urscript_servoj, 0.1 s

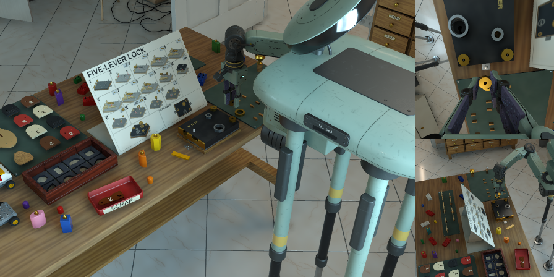R joints 87 101 -72 127 -70 97 -41, 559 -133 890, 0 -1 -100, 99 -11 0, 23. Torso joints 581. Base. Camera -488 1015 1960, 56 -54 -63, -70 -71 0
servoj([1.5253, 1.7668, -1.2624, 2.2196, -1.2291, 1.6951, -0.7108])
rq_move(207)
set_torso([0.581])
set_base([0.000, 0.000, 0.0000])

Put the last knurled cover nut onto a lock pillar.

servoj([1.4495, 1.7570, -1.2387, 2.2432, -1.2207, 1.7097, -1.0611])
rq_move(224)
set_base([0.000, 0.000, -0.0001])
